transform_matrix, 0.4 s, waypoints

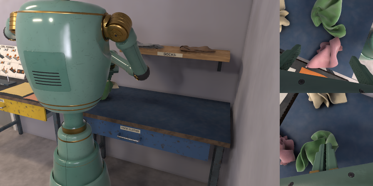R 480 -27 935, 44 26 -86, 49 -87 -1, 3. L 443 193 994, 2 -45 -89, -100 -4 -1, 110. Base. Camera -892 -528 1390, 91 18 -36, 20 -98 2
right matrix: 0.752 0.495 0.436 0.480 0.421 -0.869 0.260 -0.027 0.507 -0.012 -0.862 0.935; gripper: 0.003
left matrix: 0.029 -0.999 0.022 0.443 -0.892 -0.036 -0.451 0.193 0.452 -0.007 -0.892 0.994; gripper: 0.110
base: 0.000 0.000 0.000

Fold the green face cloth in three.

right matrix: 0.633 0.620 0.463 0.463 0.499 -0.784 0.368 -0.021 0.592 -0.002 -0.806 0.988; gripper: 0.000
left matrix: 0.041 -0.999 0.032 0.440 -0.854 -0.052 -0.518 0.204 0.519 -0.006 -0.855 0.993
